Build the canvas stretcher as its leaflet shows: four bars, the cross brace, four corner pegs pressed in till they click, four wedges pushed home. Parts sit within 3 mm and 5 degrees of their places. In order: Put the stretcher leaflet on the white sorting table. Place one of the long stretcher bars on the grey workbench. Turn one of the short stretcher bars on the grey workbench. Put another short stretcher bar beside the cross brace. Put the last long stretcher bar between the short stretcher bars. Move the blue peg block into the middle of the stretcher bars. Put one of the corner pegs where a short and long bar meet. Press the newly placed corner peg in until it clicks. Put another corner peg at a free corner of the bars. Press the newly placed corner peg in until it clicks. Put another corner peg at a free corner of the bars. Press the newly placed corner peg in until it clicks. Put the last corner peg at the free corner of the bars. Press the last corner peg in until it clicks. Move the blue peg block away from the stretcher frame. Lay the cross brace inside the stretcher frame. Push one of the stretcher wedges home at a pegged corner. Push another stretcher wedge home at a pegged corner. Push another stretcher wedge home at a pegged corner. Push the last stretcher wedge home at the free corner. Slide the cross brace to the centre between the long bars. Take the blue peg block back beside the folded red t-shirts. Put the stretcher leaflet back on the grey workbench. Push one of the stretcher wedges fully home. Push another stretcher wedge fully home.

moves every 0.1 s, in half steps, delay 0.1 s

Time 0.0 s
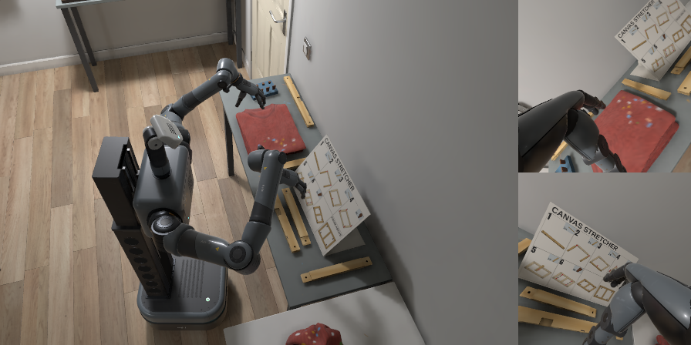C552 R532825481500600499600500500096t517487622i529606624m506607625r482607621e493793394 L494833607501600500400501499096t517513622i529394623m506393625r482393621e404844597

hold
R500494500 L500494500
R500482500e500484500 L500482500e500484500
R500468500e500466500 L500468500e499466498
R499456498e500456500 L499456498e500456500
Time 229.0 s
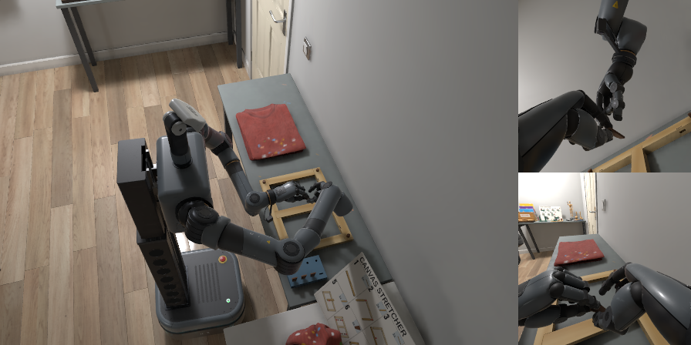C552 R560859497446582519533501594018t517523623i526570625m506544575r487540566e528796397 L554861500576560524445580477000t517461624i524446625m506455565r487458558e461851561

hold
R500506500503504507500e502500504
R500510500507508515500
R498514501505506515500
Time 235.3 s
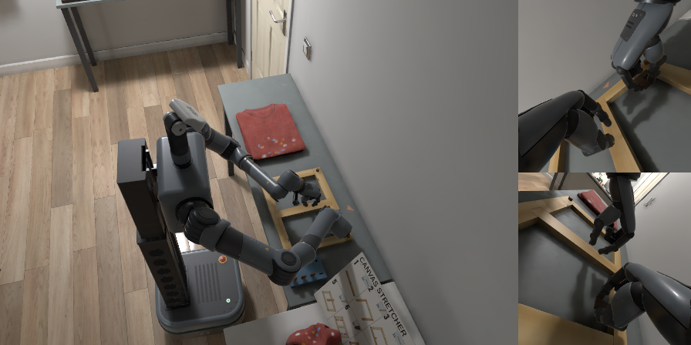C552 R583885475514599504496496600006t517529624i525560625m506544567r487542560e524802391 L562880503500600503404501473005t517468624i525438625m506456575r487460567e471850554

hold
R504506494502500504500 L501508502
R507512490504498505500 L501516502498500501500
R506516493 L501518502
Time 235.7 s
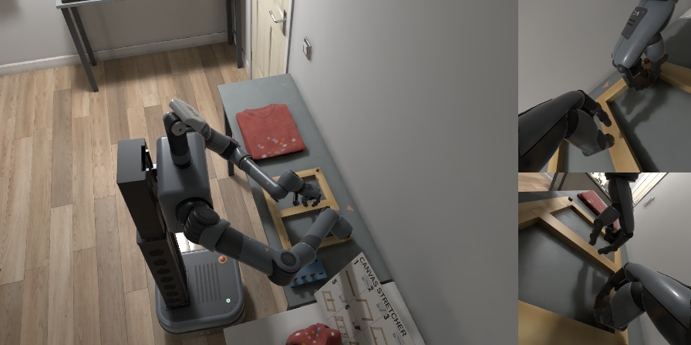C552 R583886475512599505496495600006t517529624i525560625m506544567r487542560e524803391 L562881503500600502404501473005t517468624i525438625m506456575r487460567e471850554

R503514497501500502500 L500514500e499498507
R503506501 L500512500500502500500e499498507
R503502503t500506499 L501508502e496500502
R506502504t500505499 L498508501e496502500
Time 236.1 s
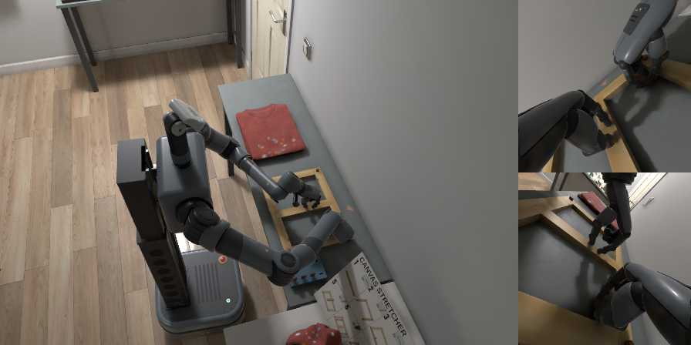C552 R584888474511599506495494600006t517529624i525560625m506544567r487542560e524805392 L562884503500600502403501474005t517468624i525439625m506456575r487460567e470849555

R510502502 Le498502501
R510502502
R510502502t501506499i500494498 Li500501499
R508502503t501505499
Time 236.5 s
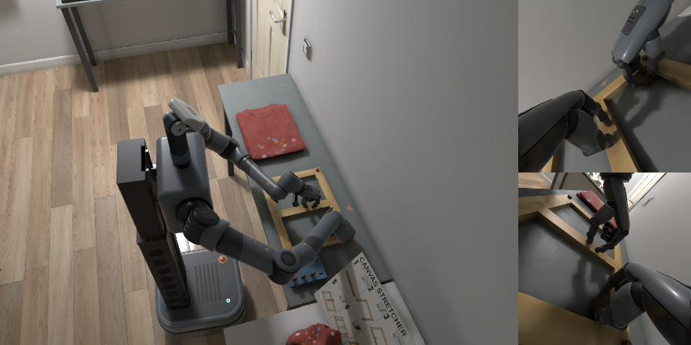C552 R586888475511599506495494600006t517529624i525560625m506544567r487542560e524806393 L562884503500600502403501474004t517468624i525438625m506456575r487460567e470850555

Ri500495498
L501508502
Lt500502500i500499501
Rt501507498i499493498m500500499r500500499
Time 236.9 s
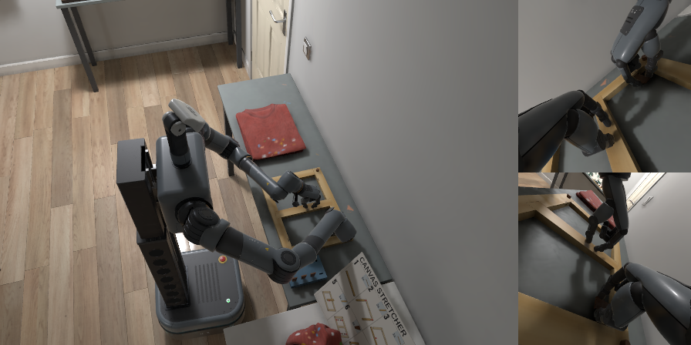C552 R586888475511599506495494600006t516529624i525560625m506544567r487542560e525806394 L562884503500600502403500474004t517468624i525439624m506456575r487460567e470850555

Rt501505499i500495499
Rt501506498i499494498 Lt499501500
Rt501505499
Ri499495498m500500501
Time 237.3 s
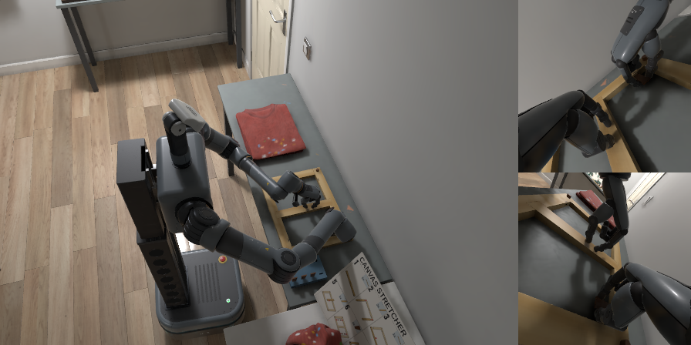C552 R586888475511599506495494600006t516530623i525560625m506544566r487542559e525806394 L562884503500600502403501474004t517469623i525440625m506456575r487460567e470850555

R504500500r500500501
R507500501 Li500498500
R510502502502500499500
R511502504
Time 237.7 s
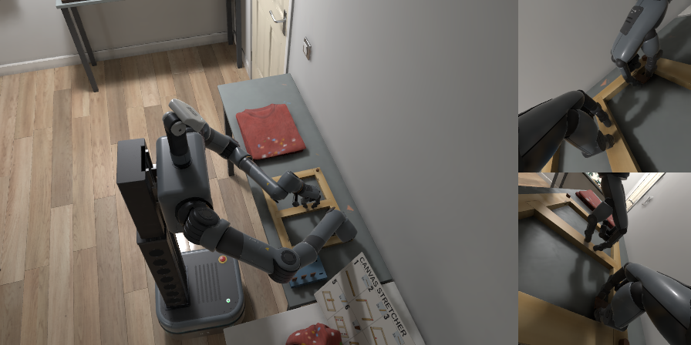C552 R587888475511599506495494600006t516529623i525560625m506544567r487542560e525806394 L562884503500600502403501474004t517469623i525439625m506456575r487460567e470850555

R509502505
R508502503
R510502502 Lt500498500i500501500
R510502502 Lt501494499i500505499m500500497r500500497
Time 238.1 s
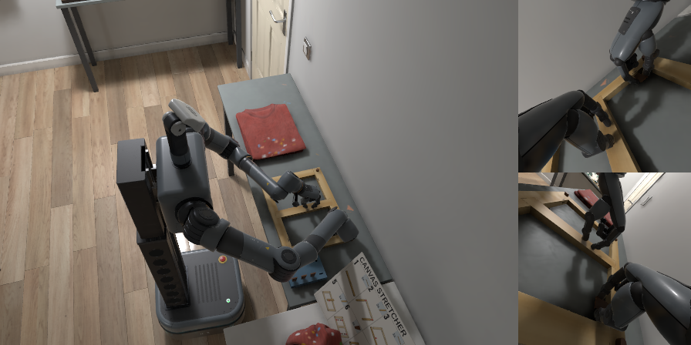C552 R589888475512599507495494600006t516529623i525560625m506544567r487542560e525807396 L562884503500600502403501474004t517468623i525439624m506456575r487460567e470850555

hold
Li500505499m500500497r500500497
Lt499503501i500496501m500500503r500500502
Lm500500503r500500503
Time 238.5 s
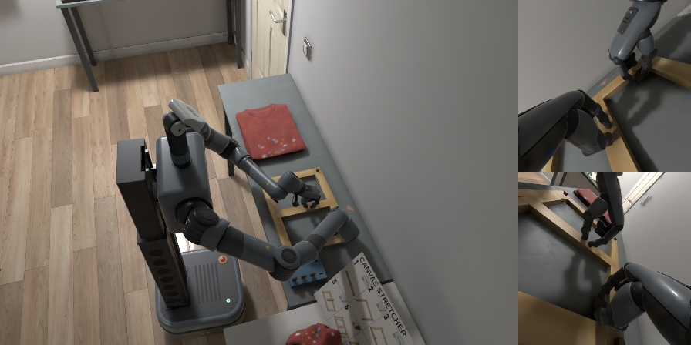C552 R590888476512599507495494600006t517529623i525560625m506544567r487542560e525808397 L562884503500600502403500474000t517465623i524444624m506456572r487460564e470850555

Rt501504499i500496499 Lt499505501
Rt500501500i500499500 Lt499505501
Rt500499500i500501500 Lt499505501i500498501
Rt500498500i500501500 Lt499505501
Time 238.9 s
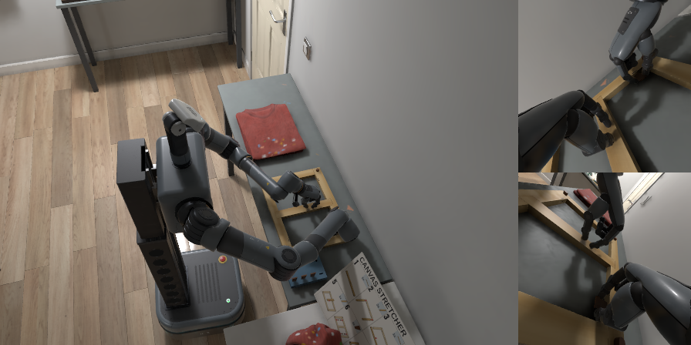C552 R590888476512599507495494600007t517529623i525561625m506544567r487542560e525807397 L562884503500600502403501474002t517466623i525440624m506456575r487460567e470850555

Rt500498500i500501500 Lt499506501i500497501
Rt500497500i500502500
hold
Rt500497500
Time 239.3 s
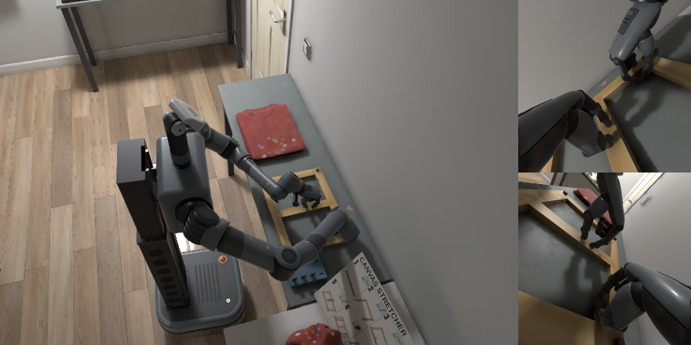C552 R590888476512599507495494600009t517528623i525563625m506544567r487542560e525807397 L563884503500600502403501474004t517469624i525440625m506456575r487460567e470850555

Rt500497500 Li500497501
hold
Rt500497501
Li501496500
Rt500497501
R500498500t500501501i500499500m500500508r500498507 L500504500t500506500i501494500
R496476500t501503500i500496499m500500507 L500482500t500512500i501489500
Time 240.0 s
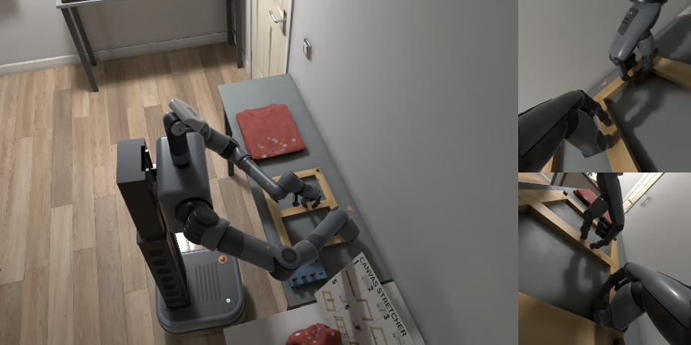C552 R590888476512599507495494600011t517526623i525564625m506544567r487542560e525807397 L562884503500600502403501474006t517469624i525437625m506456575r487460567e470850555

R488452499t501511497i499489496m500500503r500500503e500464476 L502456499498500501500t500514500i501488500
R480430494t500503500i500501500m500500502r500500501e497448464 L511436495488500503500t500505500i500495500
R469428485501502502500i500504501m500500501 L522436490478502505500t500499500i500501500
R456450461500504504500r500500501 L533448485471504509500t500496500i500503500
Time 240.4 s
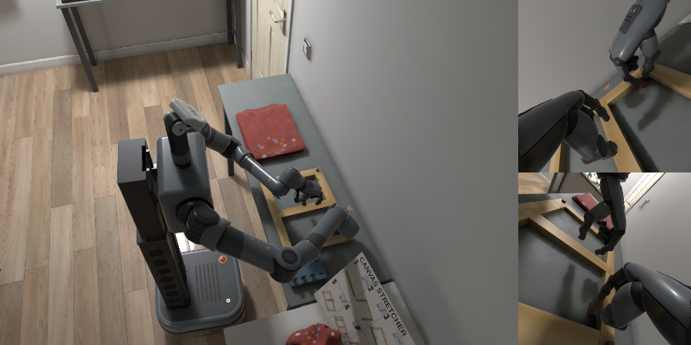C552 R587879475512599507495494600001t517533623i524557623m506544574r487540566e525801392 L564876503499600498404498474024t517481624i526426625m506456575r487460567e472848555

R446478435498508505500t500499500 L541462484467504510500i500502500
R441494419498508505500 L543468483465504509500
R440498417498508505500e451468430 L541468484467502509500i500501500e511494491
R438500416497508508500e447466436 L539468484467502509500e528484485
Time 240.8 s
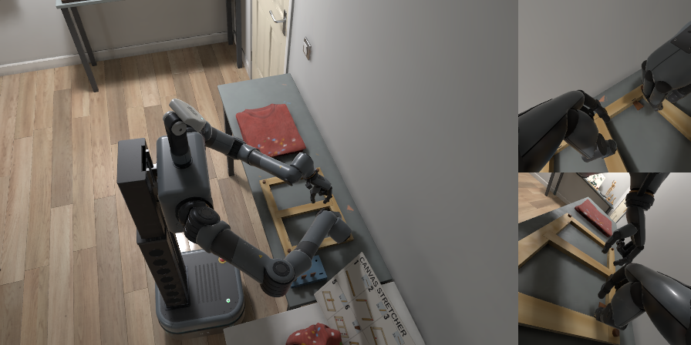C552 R576872463510599505501494600006t517530624i525563625m506544575r487540567e517792376 L572866498491596474403485479019t517478624i526429625m506456575r487460567e478846551

R438500418497508508500e443468442 L540468486466504511500
R440502417496508506500 L541470484466504511500
R439502416498508505500 L541470484466502511500
R439500416499508507500 L541470484466502511500
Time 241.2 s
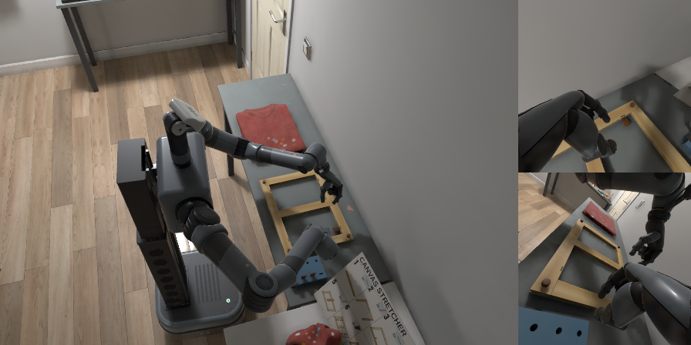C552 R562872444506600503507497600006t517530624i525563625m506544575r487540567e504785363 L580859494482585450405472487018t517478624i526430625m506456575r487460567e485842547

R439500416497508508500 L539472484467502510500
R440500417496508506500 L532478488475502507500
R443502423498508505500 L521484493482502504500e517480499
R455506439498506505500 L512490497490500502500e510488507
